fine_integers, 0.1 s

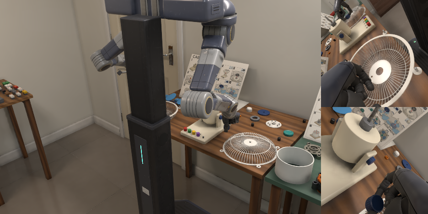R 248 -165 66, 7 2 -100, 91 40 7, 12, tips 17 28 107, 18 64 107, 7 45 63, -10 42 56, -22 42 51. L 216 417 94, 0 0 -100, -1 100 0, 14, tips 17 -26 106, 17 -67 108, 6 -44 74, -10 -40 66, -22 -39 60. Base. Camera -843 -822 811, 63 64 -44, 69 -72 -6
24757,-16474,6615,16925,25925,874,1226,1749,2762,10678,1758,6447,10737,662,4531,6250,-999,4216,5594,-2195,4210,5090,21577,41694,9379,-203,31379,10,1414,1733,-2629,10640,1720,-6733,10782,606,-4354,7433,-997,-4000,6638,-2162,-3887,5998,0,0,0

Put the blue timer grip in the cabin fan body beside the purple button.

20553,-12741,6943,18282,25038,895,0,1821,3580,10304,1981,5571,10403,664,4455,6299,-1009,4241,5574,-2145,4172,5110,21554,41746,9359,-204,31384,3,1407,1731,-2653,10680,1710,-6731,10784,602,-4359,7498,-1000,-4002,6663,-2144,-3888,6004,0,4,1
